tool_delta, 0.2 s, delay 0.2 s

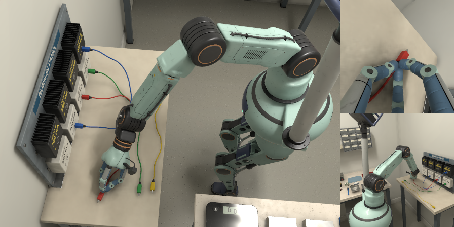R -175 1131 371, -35 64 -68, -92 -38 12, 2, tips 0 -6 147, 10 6 147, -8 6 148. Base. Camera 1147, 3 86 50, 100 -4 0

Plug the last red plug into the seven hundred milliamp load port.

R507505493496498504498t500507496i490494495m510492494 B500500500
